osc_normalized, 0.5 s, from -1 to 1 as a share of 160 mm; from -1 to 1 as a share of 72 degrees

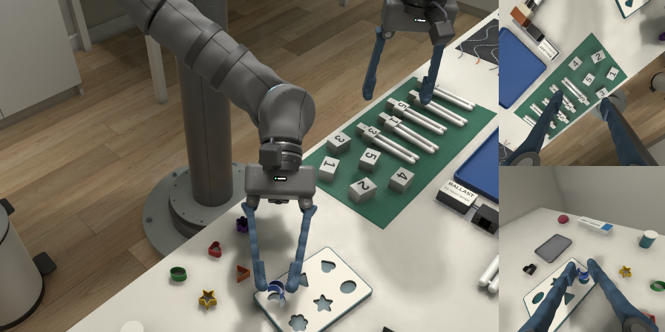R 820 -83 836, 79 -30 -53, -35 -94 0, 23. L 596 210 941, 0 0 -100, -42 -91 0, 78. Camera 1138 -224 1395, -68 22 -70, 30 95 0

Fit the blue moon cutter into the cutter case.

[-0.004, 0.008, -0.058, -0.002, -0.007, 0.000, 0.69, 0.000, 0.000, 0.000, 0.000, 0.000, 0.000, -0.26]
